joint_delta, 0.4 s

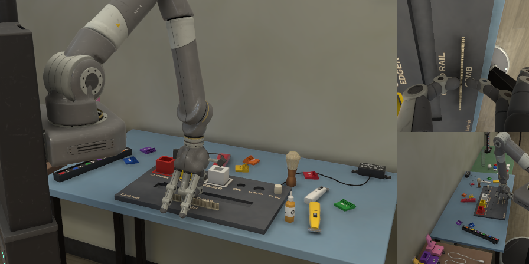R joints -24 47 -23 136 74 18 67, 386 1 36, -5 -2 -100, -80 -60 5, 13, tips 0 -19 158, 30 123 159, 0 17 160, -30 124 158. Torso joints 864. Base. Camera -233 -1195 732, 45 83 -33, 88 -47 0

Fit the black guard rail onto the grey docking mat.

R464474459511431529554501t500499500i500502498m500500500r500500500 B500500500
